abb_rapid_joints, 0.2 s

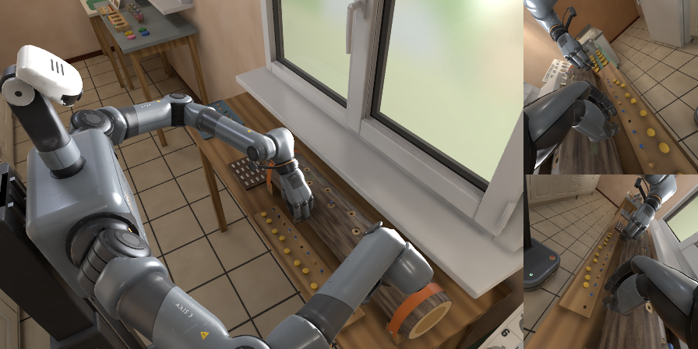R joints 43 77 -45 92 119 -73 -71, 539 -325 999, -2 -1 -100, 5 100 -1, 13, tips 16 32 124, 25 61 125, 6 62 125, -13 40 67. L joints 62 41 -66 102 85 -55 -21, 524 -52 991, 1 0 -100, -4 100 0, 13, tips 16 -32 123, 25 -62 124, 6 -61 124, -13 -40 67. Torso joints 738. Base. Camera 197 -682 1802, 26 69 -67, 90 -43 -10
T_ROB_R: MoveAbsJ [42.5,76.8,-44.6,91.7,118.5,-72.9,-71.2], vmax, fine, tool0;
T_ROB_R: g_MoveTo 13.0;
T_ROB_R: Set_thumb [16.3,32.0,123.8];
T_ROB_R: Set_index [24.8,61.4,124.8];
T_ROB_R: Set_middle [5.6,61.7,124.6];
T_ROB_R: Set_ring [-13.1,39.9,66.7];
T_ROB_L: MoveAbsJ [62.0,41.3,-65.5,102.5,85.2,-54.7,-21.4], vmax, fine, tool0;
T_ROB_L: g_MoveTo 13.0;
T_ROB_L: Set_thumb [16.5,-31.9,123.4];
T_ROB_L: Set_index [24.8,-61.5,124.5];
T_ROB_L: Set_middle [5.6,-61.1,124.2];
T_ROB_L: Set_ring [-13.1,-40.2,66.6];
Set_torso [738.0];
Set_base [0.0,0.0,0.0];

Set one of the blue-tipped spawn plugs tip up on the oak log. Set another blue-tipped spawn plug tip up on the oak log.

T_ROB_R: MoveAbsJ [42.0,73.1,-45.5,90.0,117.1,-75.2,-77.9], vmax, fine, tool0;
T_ROB_R: g_MoveTo 12.7;
T_ROB_R: Set_thumb [16.4,32.9,123.8];
T_ROB_R: Set_index [24.5,60.6,124.8];
T_ROB_R: Set_middle [5.6,61.8,124.5];
T_ROB_R: Set_ring [-13.2,40.1,66.1];
T_ROB_L: MoveAbsJ [60.0,40.5,-66.1,100.2,87.4,-54.7,-28.3], vmax, fine, tool0;
T_ROB_L: Set_thumb [16.6,-32.7,123.4];
T_ROB_L: Set_index [24.7,-62.1,124.5];
T_ROB_L: Set_middle [5.6,-60.8,124.2];
T_ROB_L: Set_ring [-13.2,-40.3,66.6];
Set_base [0.1,0.0,0.0];
